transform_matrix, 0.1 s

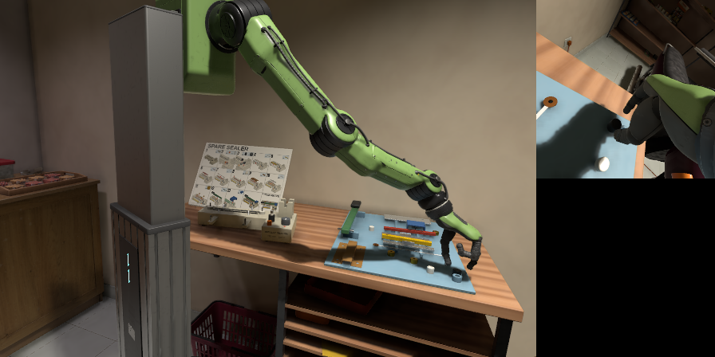R 457 -596 872, 0 -3 -100, 39 -92 2, 20, tips 15 23 125, 15 71 126, 6 43 74, -10 41 66. Base. Camera -460 -841 1235, 67 72 -20, 74 -68 4
matrix: 0.922 0.386 -0.004 0.457 0.386 -0.922 -0.027 -0.596 -0.015 0.024 -1.000 0.872; gripper: 0.020; thumb: 0.015 0.023 0.125; index: 0.015 0.071 0.126; middle: 0.006 0.043 0.074; ring: -0.010 0.041 0.066
base: 0.000 0.000 0.000

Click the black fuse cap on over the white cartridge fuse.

matrix: 0.915 0.404 -0.001 0.459 0.404 -0.915 -0.010 -0.596 -0.005 0.009 -1.000 0.854; ring: -0.010 0.041 0.065
